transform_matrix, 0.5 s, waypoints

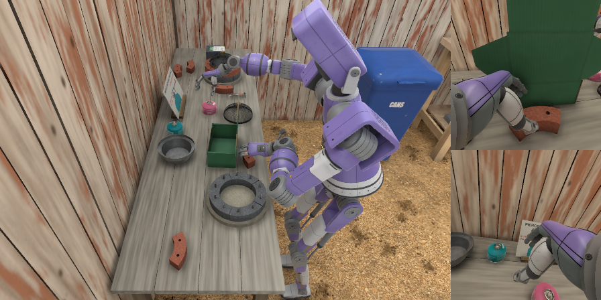R 541 -545 214, 31 29 -91, 93 -30 22, 69, tips 14 5 125, 21 89 126, 3 89 126, -13 89 122. L 308 -210 79, 25 -56 -79, -97 -12 -22, 69, tips 15 -5 124, 20 -89 125, 4 -89 125, -12 -89 122. Base. Camera 432 927 1109, 0 -74 -67, -100 0 1
right matrix: 0.212 0.927 0.308 0.541 0.907 -0.304 0.291 -0.545 0.364 0.218 -0.906 0.214; gripper: 0.069; thumb: 0.014 0.005 0.125; index: 0.021 0.089 0.126; middle: 0.003 0.089 0.126; ring: -0.013 0.089 0.122
left matrix: -0.028 -0.968 0.249 0.308 -0.823 -0.119 -0.556 -0.210 0.568 -0.221 -0.793 0.079; gripper: 0.069; thumb: 0.015 -0.005 0.124; index: 0.020 -0.089 0.125; middle: 0.004 -0.089 0.125; ring: -0.012 -0.089 0.122
base: 0.000 0.000 0.000

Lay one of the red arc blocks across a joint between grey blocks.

right matrix: 0.212 0.928 0.308 0.541 0.907 -0.304 0.292 -0.545 0.364 0.218 -0.906 0.214; thumb: 0.015 0.005 0.125
left matrix: -0.030 -0.968 0.251 0.312 -0.822 -0.119 -0.557 -0.215 0.569 -0.223 -0.792 0.066; gripper: 0.058; thumb: 0.015 -0.011 0.124; index: 0.021 -0.084 0.125; middle: 0.004 -0.084 0.125; ring: -0.012 -0.084 0.122
